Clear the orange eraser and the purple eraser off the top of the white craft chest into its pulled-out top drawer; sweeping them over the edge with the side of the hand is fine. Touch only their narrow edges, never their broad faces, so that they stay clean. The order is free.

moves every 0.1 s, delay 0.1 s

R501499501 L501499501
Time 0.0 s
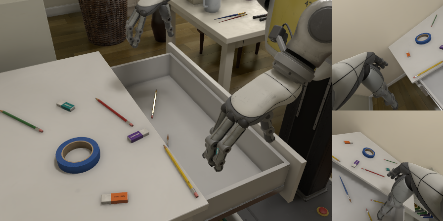C538 R488608477500600500410500455104t509490633i525612635m507613635r489613631e487560573 L531603359500600500589500545104t509510633i525388635m506387635r489387631e626598343

Ri499500500m500498500
Ri497500500m499479498r500489501
Ri494500500m498453484r499455493
Ri493500499m500442458r499437468
Rm501460454r500448443
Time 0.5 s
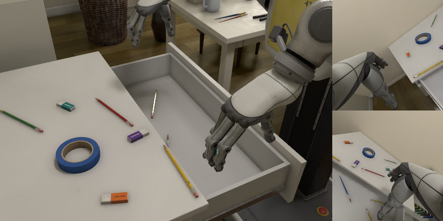C538 R488608477500600500410500455081t509490633i519612635m505563616r488566622e487560572 L531603359500600500589500545104t509510633i525388635m506387635r489387631e626598343

Rm502484468r500477450
Rr501495478
Rm500499493r501500493
Rr501501497
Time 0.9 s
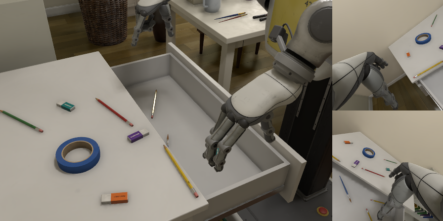C538 R488608477500600500410500455073t509490633i517612634m507547583r489542574e487560572 L531603359500600500589500545104t509510633i525388635m506387635r489387631e626598343

Rm500500497
hold
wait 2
Li498500500m499510500r500504501
Li495500500m499537491r499525499
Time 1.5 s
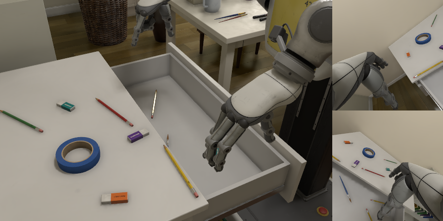C538 R488608477500600500410500455073t509490633i517612634m507547580r489544571e487560572 L531603359500600500589500545104t509510633i525388635m506388635r489387631e626598343

Li493500500m499558467r499561478
Li494500500m501549451r500562450
Lm501525461r502536445
Lm501506483r502509465
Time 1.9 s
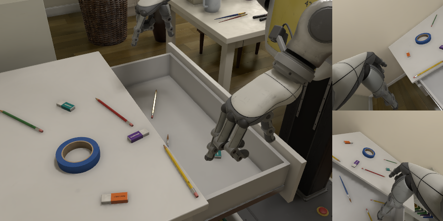C538 R488608477500600500410500455073t509490633i517612634m507547580r489544571e487560572 L531603359500600500589500545074t509510633i517388634m506451589r488457585e626598343

Lm500502493
Lm500501495r500500496
hold
hold
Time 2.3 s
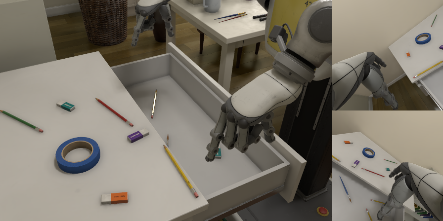C538 R488608477500600500410500455073t509490633i517612634m507547580r489544571e487560572 L531603359500600500589500545074t509510633i517388634m506453582r489457572e626598343

hold
hold
R499503492t501505501i500491502 Lt501495501i500508501
R498507482500499500500t501509501i499490502 Lt501491501i499509501
R496511471500498500500t501506500i500492501 Lt501494501i500508501
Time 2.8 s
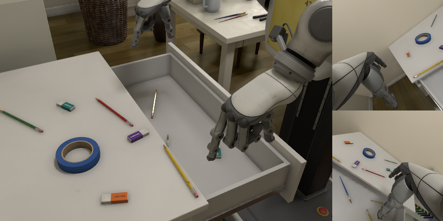C538 R488610473500600500411500455065t509495634i516605636m507547580r489544571e486561568 L531603359500600500589500545065t509505634i516395635m507453581r489456571e626598343

R495513463500497500500t501503500i500495500 Lt501497500i500505500
R495514457499497501500t501504500 Lt500498499i500503500
R495515455499497501500t500505501i500496501
R495516455499497500500t500516501i500486501m500500497r500500498 Lt500499500
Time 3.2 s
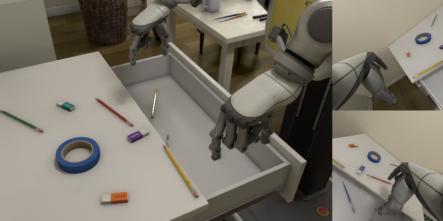C538 R485617453500600501413501451054t511502634i516598636m507547580r489544571e481566551 L531603359500600500589500545058t510500633i516400635m507453581r489456571e626598343

R494516455499497500500t500501500i500501500m500500499r500499500 Lt500498500
R494517455499498501500t499504500i500497500r500500499
R494519456499498501500t499494499i500508499m500500502r500500501
R494522458499497501500m500500501 Lt500499500
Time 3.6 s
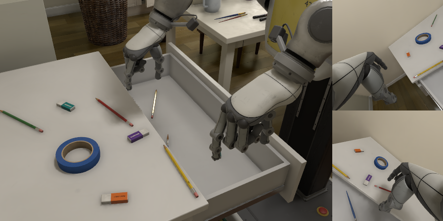C538 R482624436501600501414501448049t511506635i516595636m507547580r489543570e481571533 L531603359500600500589500545056t511499634i516400635m507453581r489456571e626598343

R495526461499497501500
R496530468499497501500
R497531476498497501500t500499500
R498528486498498500500
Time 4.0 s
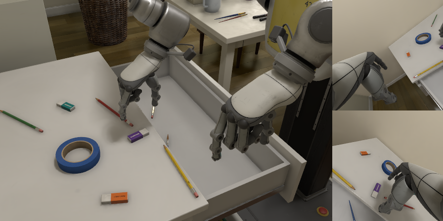C538 R480636421500600501417501444055t511502634i516600636m507547580r489543571e482579521 L531603359500600500589500545056t511498634i516400635m507453581r489456571e626598343

R499523494
R500515499499499501500
R501508500
R500503501
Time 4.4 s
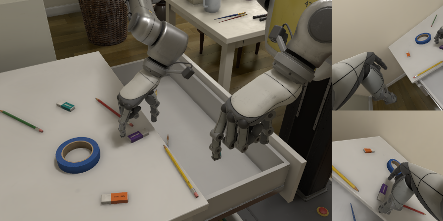C538 R480644419500600500418500443055t511502634i516600636m507547580r489543571e482583519 L531603359500600500589500545056t511498634i516400635m507453581r489456571e626598343

hold
hold
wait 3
R501498502 L501498503
R501498503
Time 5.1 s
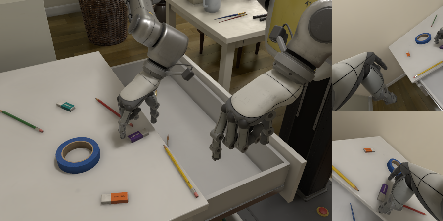C538 R480644419500600500418500443055t511502634i516600636m507547580r489543571e482583519 L531603359500600500589500545056t511498634i516400635m507453581r489456571e626598343

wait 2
R501499501
hold
R501503501500503499500
R501507501500505499500
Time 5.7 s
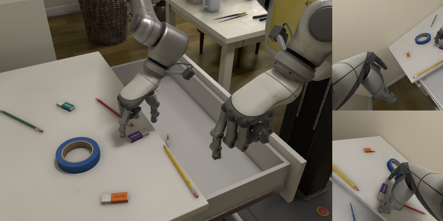C538 R480645420500600500417500445055t511502634i516600636m507547580r489543571e482583519 L531603359500600500589500545056t511498634i516400635m507453581r489456571e626597343

R500511500500504500500
R500511500500503500500i500499500
R500509501i499500500
R501506502t500511501i500489501m500500499r500500499
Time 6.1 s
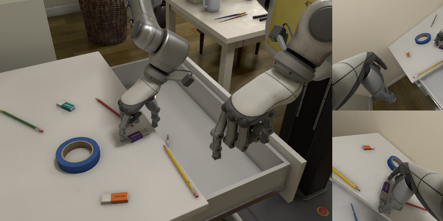C538 R480649419501600500414501449055t511502634i516600636m507547580r489543571e483586518 L531603359500600500589500545056t511498634i516400635m507453581r489456571e626597343

R501503502t500500499i500499500m500500501r500500501 L501498502
Rt500499500m500500501r500500501
Rt500513500i501485500m500500498r500500499
Rt502531497i503469497m500500496r500500497 L500499501
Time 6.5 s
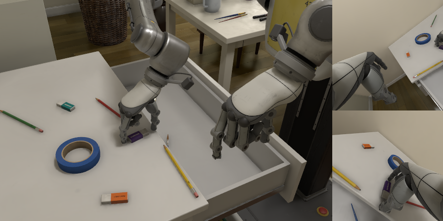C538 R480650419500600500414500449049t511507635i516596636m507547580r489543571e483586518 L531603359500600500589500545056t511498634i516400635m507453581r489456571e626597343

Rt501529497r500500497
Rt501519496i502479496m500500497r500500497
Rt501514498i501484498m500500497r500500497
Rt500513498m500500497r500500497
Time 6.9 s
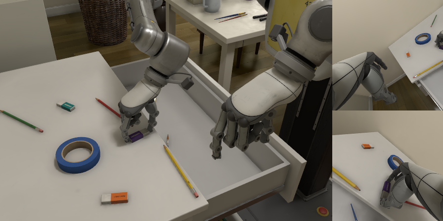C538 R480650419500600500414500449034t513517634i517587636m507547575r489544567e483586518 L531603359500600500589500545056t511498634i516400635m506453581r489456571e626597343

R501501501t501514498m500500497r500500497
R501500501t501514498i501484498m500500497r500501497
R501499502t501514498m500500497r500501497
R501495502t501514498m500500497r500501497
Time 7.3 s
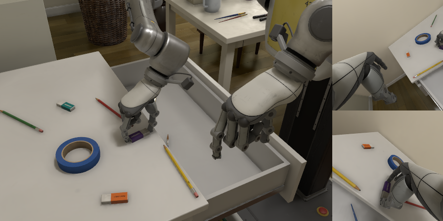C538 R480650419500600500414500449034t513517634i517586636m507547571r489545563e483586518 L531603359500600500589500545056t511498634i516400635m507453581r489456571e626597343

R501490501t501514498m500500497
R501485501t501514498m500501498r500501498
R502483502t501514498m500501498
R503483503t501515498m500501499r500502499
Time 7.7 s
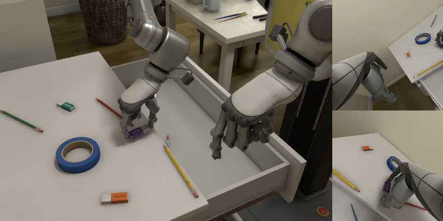C538 R480644419501600500414501448034t513517634i517586636m507548568r489546560e482583518 L531603359500600500589500545056t511498634i516400635m507453581r489456571e626597343

R504485503t501515498
R503491503t501515498
Rt501515498
Rt501515498
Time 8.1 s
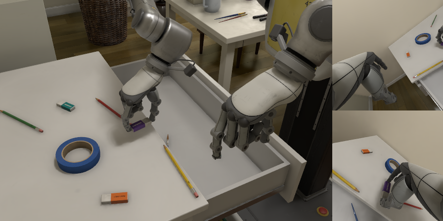C538 R481641420501600500414501449035t513517634i517586636m507548568r489547560e482581518 L531603359500600500589500545056t511498634i516400635m507453581r489456571e626597343

Rt501515498
R502499502t501515498
R510499504500498500500t501515498
R520498506500496500500t501515498
R531498509500494500500t501515498
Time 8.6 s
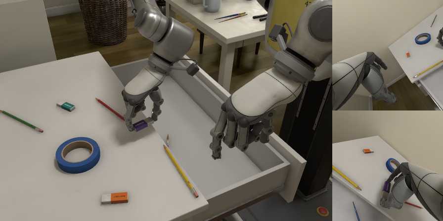C538 R485641421501600500416501446035t513517634i517586636m507548568r489547560e482580519 L531603359500600500589500545056t511498634i516400635m507453581r489456571e626597343

R540498512500493500500t501515498e500502501
R547502514500492500500t501515498e500505499
R549508514500491500500t501515498
R546517513500491500500t501515498
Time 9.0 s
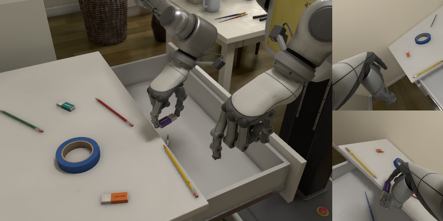C538 R506643427500600500424500435035t513517634i517586636m507548568r489547560e482581519 L531602359500600500589500545056t511498634i516400635m507453581r489456571e626597343

R541530512500492500500t501515498
R530540509500493500500t501515498
R520547507500495500500t501515498
R510551504500497499500t501514498
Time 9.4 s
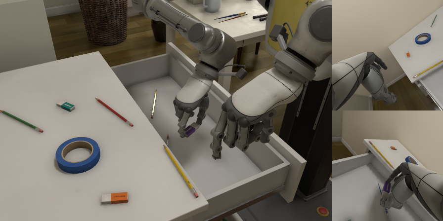C538 R517659430499600500429499429035t513517634i517586636m507548568r489547560e483591516 L531603359500600500589500545056t511498634i516400635m507453581r489456571e625597343

R504551502t500514498
R501549502t501515498
R501544502t501515498e506534501
R500536501t500515498e505528502
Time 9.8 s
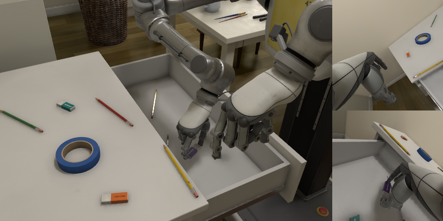C538 R518680430500600500430500428035t513517634i517586636m507548568r489547560e485605516 L531603359500600500589500545056t511498634i516400635m506453581r489456571e625597343

R500527501t500515498
R500518501t500515498
R501512501t500515498
R500506501t500515498
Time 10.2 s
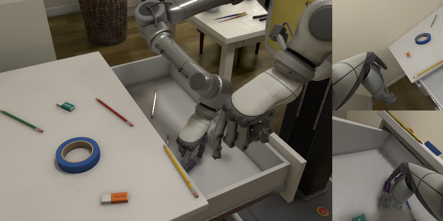C538 R518689430500600500430500428035t513517634i517586636m507548568r489547560e487611516 L531603359500600500589500545056t511498634i516400635m507453581r489456571e625597343

R500503502t500515498
R500502502t500515498
Rt501514498
Rt501514498
Rt501514498
Rt500511499i500488499 L499500502
R500501502t500504500i500496500 L491503503500501500500
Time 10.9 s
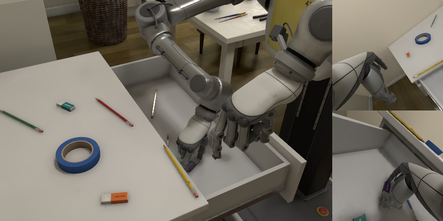C538 R518689430500600499430500428035t513516634i517586635m507548568r489547560e487611516 L531603359500600500589500545056t511498634i516400635m507453581r489456571e625598343

Rt500499500i500501500 L482506504500503500500
R500500501 L471511505500504500500
Rt500499500i500501500 L463515506499505500500
R500499501i500501500 L456519508499505501500
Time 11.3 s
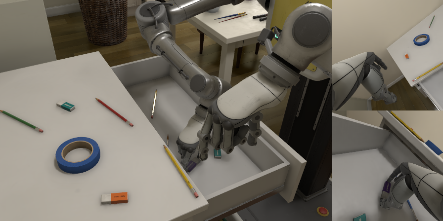C538 R518689430500600500430500428037t513515634i516587635m507548568r489547560e487611516 L522607360501600501591499541056t511498634i516400635m507453581r489456571e615601344

R500497502t500499500i500502500 L452520509500505501500
R500493501t499495500i500506500m500499502r500499502 L449521509500505501500
R501487501t499492500i500509500m500499506r500498505 L448522509499506501500
R501478501t498489500i500510500m500498508r500499506 L450523509499506501500
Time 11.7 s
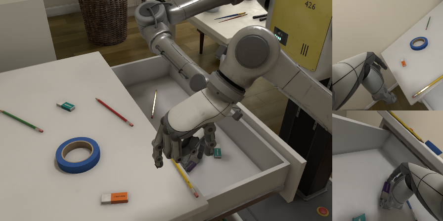C538 R518687430500600500430500428045t512510634i516594636m507547570r489546562e486610516 L498617364501600501595499532056t511498634i516400635m507453581r489456571e597607349

R500469501t499491500i500507500m500499508r500499506 L451523509499505501500
R501459501i500504500m500500506r500499505 L453527509499505502500
R501451501r500498504 L456532508499505502500
R500447502m500501502r500499503 L466534506500505501500
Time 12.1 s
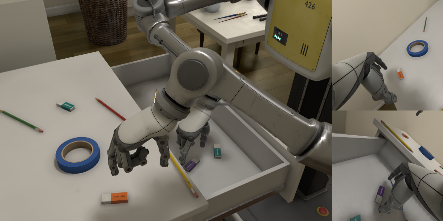C538 R518673430500600499430500429056t510501634i516601636m507546579r489544569e484599516 L480627367501600500597499525056t511498634i516400635m507453581r489456571e583612357

R500446503e495468505 L475533505500505501500
R497446507e494469511 L486529503499504502500
R495447513 L493523502499503502500
R491450520 L498515501500502501500
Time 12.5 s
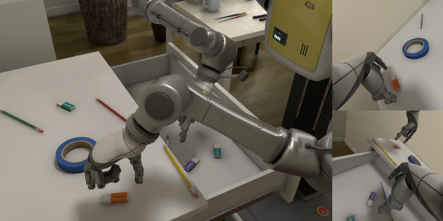C538 R517651432500600499430499429057t510501634i516601636m507547580r489544571e482584520 L470641368500600500598500519056t511498634i516400635m507453581r489456571e579617361

R487454527 L500508501
R483460534
R481465538
R482472536
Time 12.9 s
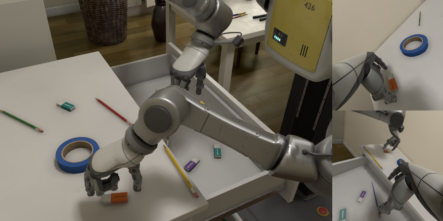C538 R511632444500600499430499428057t510501634i516601636m507547580r489544571e480572537 L470644368500600500598500517056t511498634i516400635m507453581r489456571e579619361

R484478532 L501499501
R488484524
R492490516
R497495508
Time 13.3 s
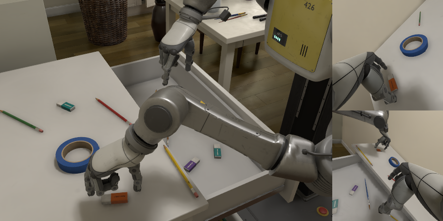C538 R505623456500600499430500428057t510501634i516601636m507547580r489544571e481568551 L470644368500600500598500518056t511498634i516400635m507453581r489456571e579619361

hold
hold
hold
hold
